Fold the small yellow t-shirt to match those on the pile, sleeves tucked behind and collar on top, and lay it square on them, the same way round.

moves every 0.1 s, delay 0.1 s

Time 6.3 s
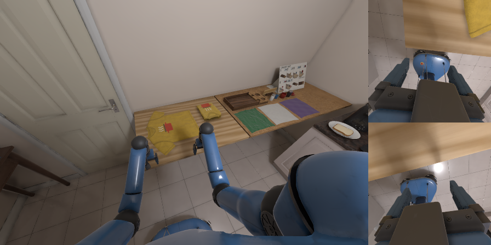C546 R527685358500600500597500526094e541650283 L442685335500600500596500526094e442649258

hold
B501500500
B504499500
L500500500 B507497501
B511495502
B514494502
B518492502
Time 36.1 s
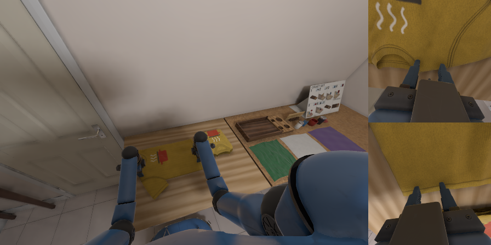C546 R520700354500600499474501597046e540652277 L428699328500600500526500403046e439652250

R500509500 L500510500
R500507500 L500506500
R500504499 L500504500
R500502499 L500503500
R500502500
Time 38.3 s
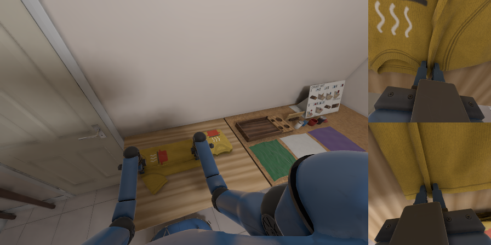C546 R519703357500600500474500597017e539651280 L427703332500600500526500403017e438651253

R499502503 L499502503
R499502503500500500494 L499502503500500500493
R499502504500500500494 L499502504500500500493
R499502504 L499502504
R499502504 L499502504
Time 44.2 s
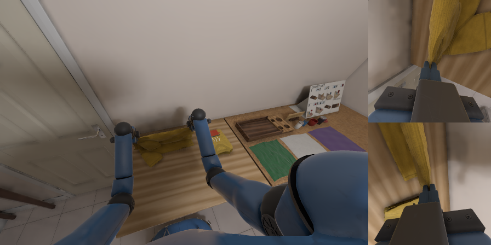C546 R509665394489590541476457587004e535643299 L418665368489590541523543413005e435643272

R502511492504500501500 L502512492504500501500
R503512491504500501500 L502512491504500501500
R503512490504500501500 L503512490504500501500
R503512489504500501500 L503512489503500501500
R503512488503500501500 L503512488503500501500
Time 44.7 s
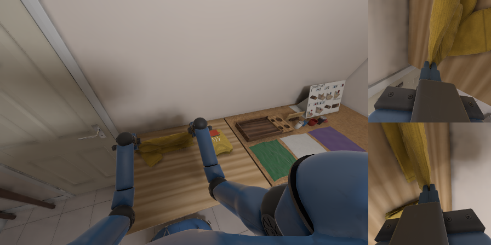C546 R511673388487587548477450584004e538649287 L419673363487587548522550416005e437649260

R503512488503501500500 L504512487503500501500
R504511488503501500500 L504512486503500501500
R503512487502500501500 L503512487503500500500
R503512487 L503512487502500500500
R503512487501500500500 L503512487
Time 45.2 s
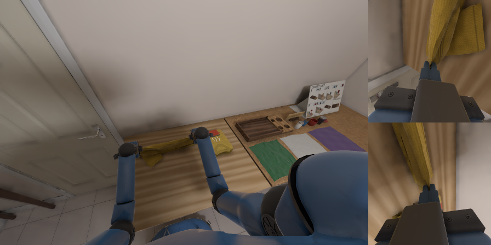C546 R513679381486584552478446582004e540652277 L421679355486584552522554419005e439653249

R504512488 L503512487
R503512488 L503512488
R503512488 L503512488
R503511488 L503511487
R503511487 L504510487
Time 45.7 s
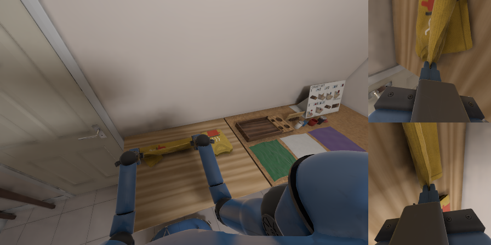C546 R514686375486584552478446581004e542654270 L422686349486584552522554419005e440654242

R503511487 L504511487
R503510488 L503510488
R503510489 L503510489
R503510490 L503510490
R503510490 L503510490
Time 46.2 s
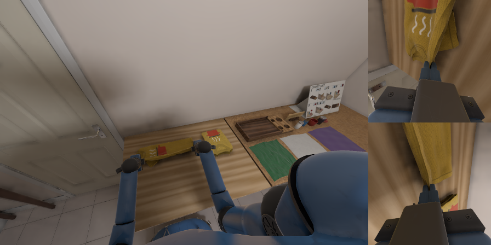C546 R516691369486584552478446581004e544655263 L424691343486584552522554419005e441655234

R503509491 L502509490
R502508491499500500500 L502509490499500500500
R502508492498500500500 L502508491498500500500
R502508493498500499500 L502508492497500499500
R502508493498500499500 L502508493
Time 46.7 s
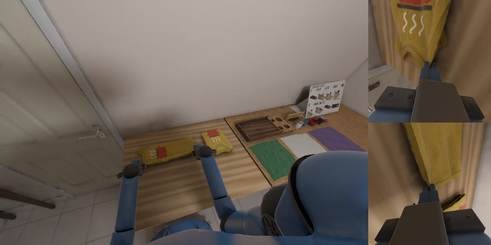C546 R517696364486585551478447582004e545655258 L426696338486585551522552418005e442655229

R501507494498500499500 L502506494498500500500
R501505495498500500500 L502505495498500500500
R501503496 L501503497
hold
hold
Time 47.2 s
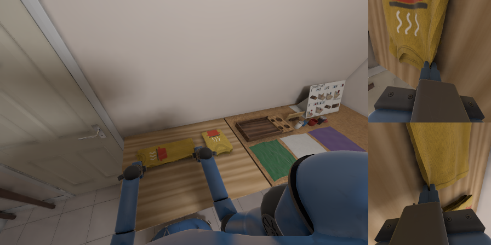C546 R518699361487587548478450584005e546655256 L426699335487587548522550416005e442655228

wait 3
R501499498 L500499498
R501499496 L501499496
R501500495 L501500495
R501500496500500500524 L501500495500500500523
R501499497 L501499496
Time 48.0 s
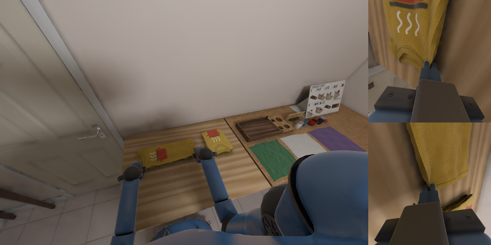C546 R518699360487586548478450584005e546656255 L427699334487587548522550416005e442656226

R501498497 L501498497
R501498497 L501498498
R501497497 L501497497
R501497496 L501497496
R501497496 L501498495
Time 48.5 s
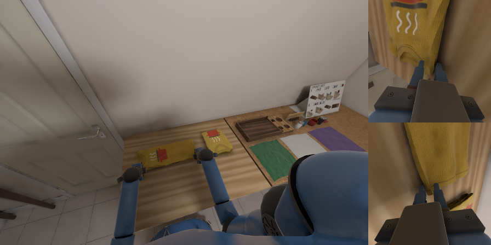C546 R519698358487587548478450584028e546655253 L427698332487587548522550416028e442655224

R501497495 L501497495
R502496494499500499506 L501495495500500500506
R502493494498500499500 L502493494498500499500
R501490494496500499506 L502490494496500499512
R501487495494500499500 L501486496494500498500
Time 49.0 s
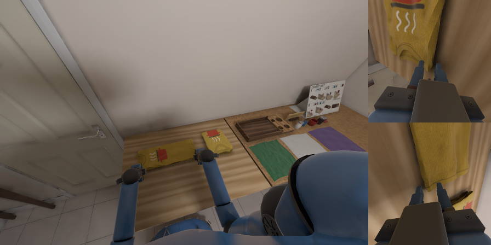C546 R520696356488587547478451584035e547655251 L428696329487587547522549416028e442655223

R501484498492500498506 L501484498492500498510
R500480501491500498500 L500480500491500498500
R499478502491500498500 L499478502492500498500
R500486501 L499486501495500498500
R500495500498500499500 L500495500
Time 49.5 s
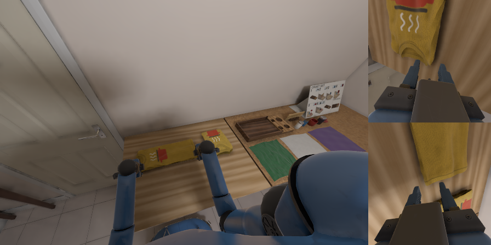C546 R520686355491593534476464590047e544655261 L428686328491593535524536410046e441655232

hold
hold
hold
hold
B499502497
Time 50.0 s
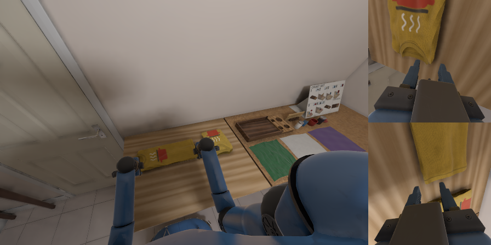C546 R520685355491594533476466591047e544655262 L428685328492594533524534409046e441655234

B498509487
B497519473
L498500498500500500500 B497530459
L497500498 B496538448
B495544439
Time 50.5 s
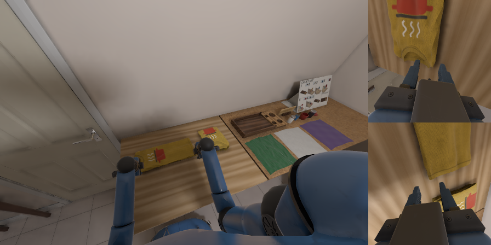C546 R519686354491594532476466591047e542655262 L427685328491594533524534409046e440655233

B495548433
B496550430
B496549429
B496547432
B496543438
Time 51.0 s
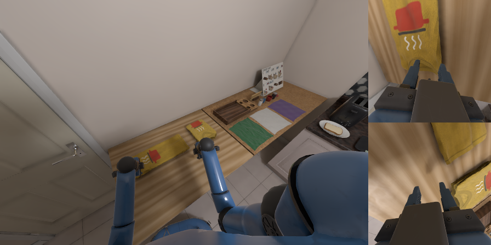C546 R520685355491594533476466591047e544655263 L428685328491594533524534409046e441655234

B496537447
B496529457
B497521470
B499511484
hold
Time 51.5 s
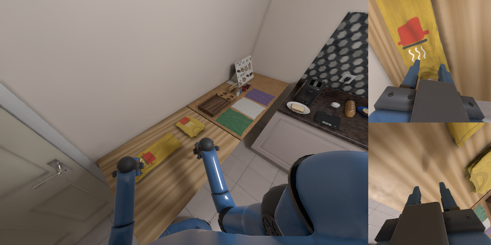C546 R520685355492594533476466591047e545655263 L429685328492594533524534409046e442655234

hold
hold
hold
hold
hold
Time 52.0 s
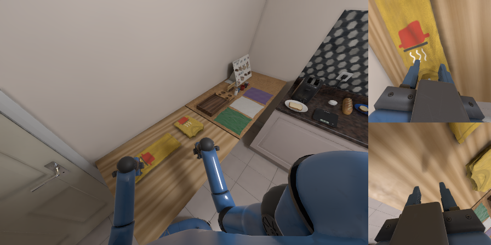C546 R520685355491594533476466591047e543655262 L428685328491594533524534409046e441655233

hold
hold
hold
R494499499499503501500 L501499504499503500500
R487498498498506502500 L501498508498506501500
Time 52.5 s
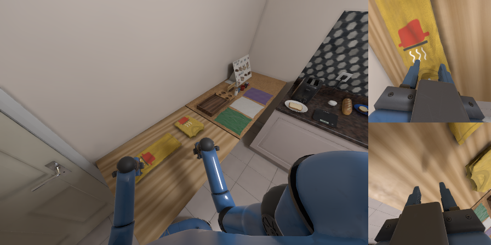C546 R520685355491594533476466591047e544655262 L428685328491594533524534409046e441655233

R482499498498507503500 L500498512497508501500
R479499498498508504500 L500500513497509501500
R477499498498509504500 L500500514497509501500
R476500497497510504500 L501500515496510501500
R475501496497511505500 L502500516496512501500
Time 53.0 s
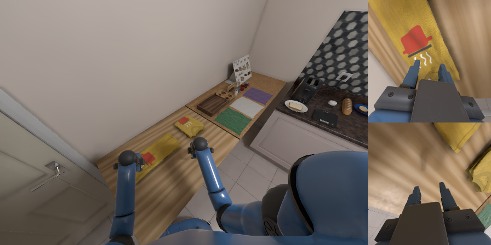C546 R510685354490595531491469595047e542655265 L429685334494595529510530405046e440654242

R473501497497511505503 L502500517496512501503
R471501497497511505500 L501501518496512501500
R470502497497512506500 L501502519496513501500
R470503497496513506500 L501502519495514501500
R470502496496513506500 L501502519495514501500
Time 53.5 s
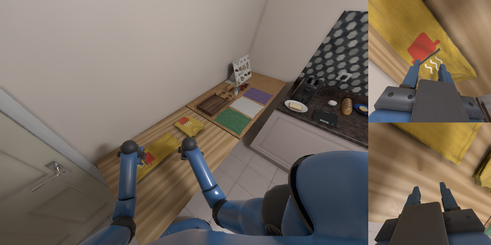C546 R495686352488595527515474596050e538654269 L429686344498597522486522403046e439651255

R469503496496512506500 L501503520496513501500
R469504497497512506500 L501504519496513501500
R470504496497513505500 L501504519495514501500
R470504496497512505500 L500504519496513501500
R471504497496512506500 L500504518496513501500
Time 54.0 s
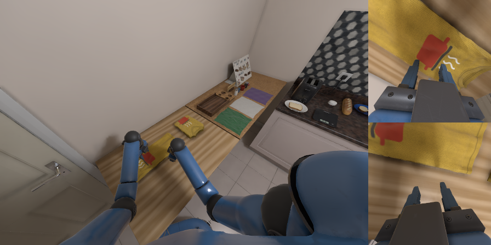C546 R478688350484596524540484590050e532652273 L430688355501599513461512409049e437644270

R472504497496512506503 L501504517496512502503
R474505497497511505500 L501504517496511502500
R476506497498510504500 L500505515497511501500
R477506497498509504500 L500505514497510501500
R479505498498508504500 L500505513497509501500
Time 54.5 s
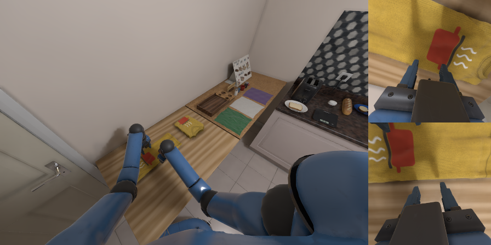C546 R463691348481596522560493580050e526650276 L430691365501600504441504420052e437635282

R482504498498507504500 L500505512498508500500
R485504498498506503500 L500504509498507500500
R491502499499504502500 L500502505
hold
hold
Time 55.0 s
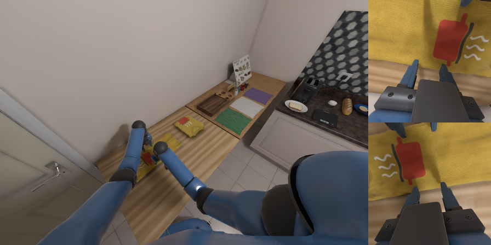C546 R454693347478595522570500572053e522649278 L430693370500600500430500428052e437628291

hold
hold
R498505503 L501506501
R496510507 L502511501
R497511506 L502513501
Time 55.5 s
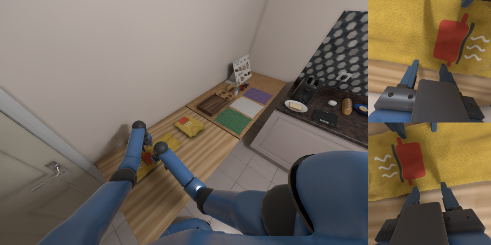C546 R453694348478595522570500572053e522649279 L430694371500600500431500428052e436628291

R499510503 L501513501
R500510500 L500511500
R500509499 L500508500
R500506499 L500506500
R500505500 L500505500
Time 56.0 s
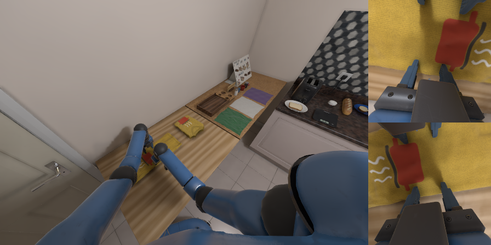C546 R452700349478595522570500572053e521648279 L430701371500600500431500428052e437626293

R500504500 L500504500
R500504500 L500503500
L500503500
hold
hold
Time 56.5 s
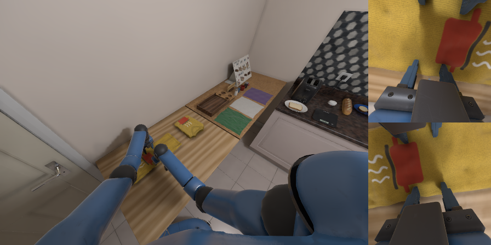C546 R452702350478595522570500572052e521648280 L430702371500600500431500428052e436625294

hold
R500501500499500500492 L500502500500500500493
hold
hold
hold
hold
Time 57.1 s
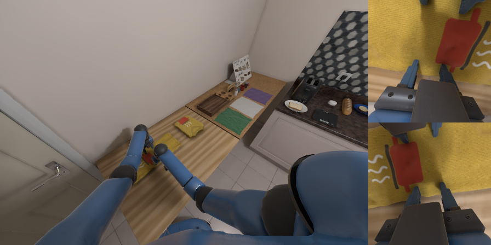C546 R452701350478595522570500572045e521648280 L430702371500600500431500428052e436625294

hold
R500501500500500500497 L500502499500500500495
hold
hold
hold
R500501500500500500494 L500502499499500500495
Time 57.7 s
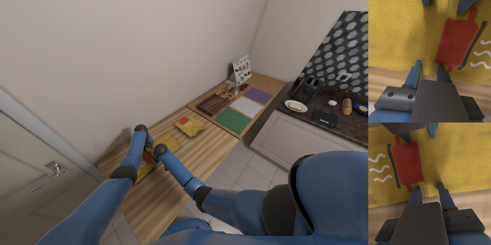C546 R452701350478595522570500572042e521648280 L430702371500600501431500428041e437626293

hold
hold
hold
R500501500499500500495 L499502500500500500495
hold
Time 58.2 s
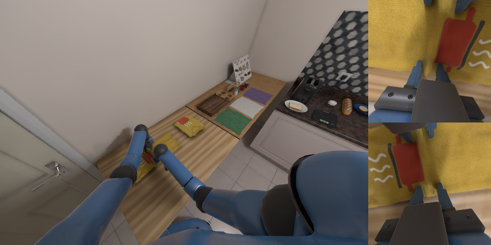C546 R452701350478595522570500572031e521648280 L430702371500600500431500428031e437625294

hold
R500501500500500500494 L500502499500500500494
hold
hold
hold
R500501500500500500496 L500502499499500500495
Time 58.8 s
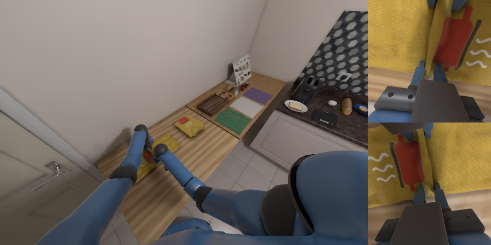C546 R452701350478595522570500572025e521648280 L430702371500600501431500428026e437626293

hold
hold
hold
R499501500499500500494 L500502500500500500495
hold
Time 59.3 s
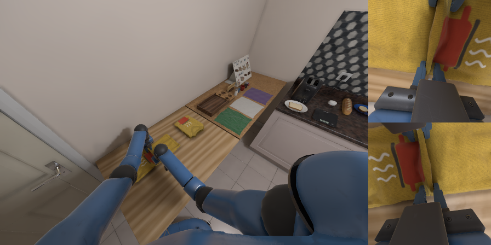C546 R452701350478595522570500572016e521648280 L430702371500600500431500428017e436625294

R500501500
hold
R500501500500500500492 L500502499500501500492
R500501500500500500492 L500502499500501500492
L500502500500500500495
L500502500499500500495
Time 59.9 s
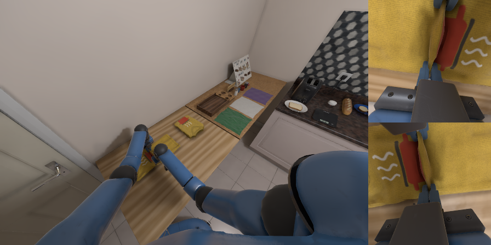C546 R452701350478595522570500572007e521648280 L430702371500600500430500428009e437626293

L500502500499500500495
hold
hold
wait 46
R500498500 L499498499
R500495500 L499493499
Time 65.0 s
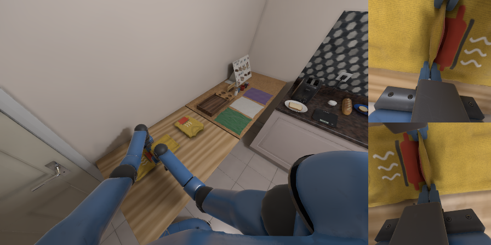C546 R452701350478595522570500572007e521648280 L430702371500600500430500428007e437625294

R500491500 L500489500
R500488500 L500487500
R500486500 L500486500
R500484500 L500485499
R500483500 L500483499
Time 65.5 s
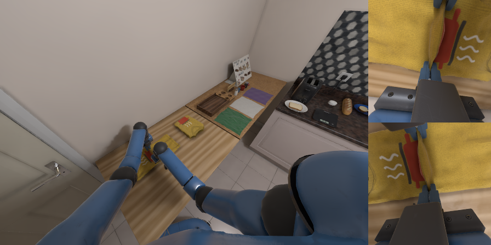C546 R452696349478595522570500572007e521648280 L430696371500600500430500428007e437627292

R500482500 L500482500
R500481500 L500481501501500499500
R500481500 L500481500
R500481500501500499500 L500481499
R500481500 L500481499
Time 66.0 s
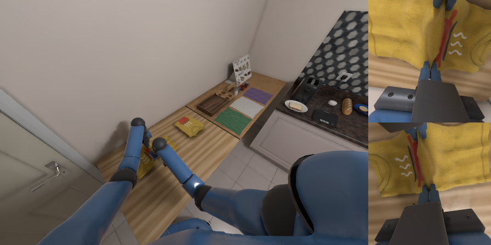C546 R452686349478595522570500572007e520647281 L430686371500600501430501429007e437628291

R500481499501499499500 L500481500501499499500
R501481500501499499500 L500481500
R501481500501499498500 L500481499501499498500
R501480500502499498500 L500480498502498498500
R501480500503498497500 L500481498503497498500
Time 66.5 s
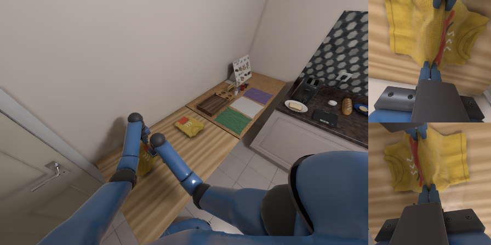C546 R453676349480595523569497573007e518646282 L430676371502600503431503428007e436628290

R502481499503497497500 L500481498503497497500
R502481499504497497500 L500480497503497496500
R502481500504497496500 L500481497504497496500
R503482500504497496500 L500482497504496497500
R503483500504496496500 L500483497504496497500
